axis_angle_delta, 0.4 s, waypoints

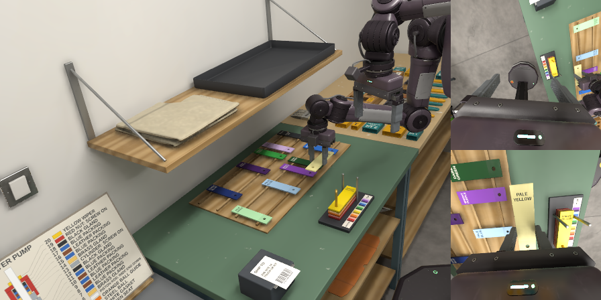R 424 -354 140, 1 0 -100, -42 91 0, 39. L 511 -6 446, 0 0 -100, 0 -100 0, 110. Base. Camera 1227 689 909, -35 -81 -47, -88 45 -13

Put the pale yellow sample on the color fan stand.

right position: 1.9 14.6 0.0; rotation: 0.05 0.98 0.22 0.4; gripper: 0.0
left position: 0.1 0.1 0.0
base: 0.0 0.0 0.0
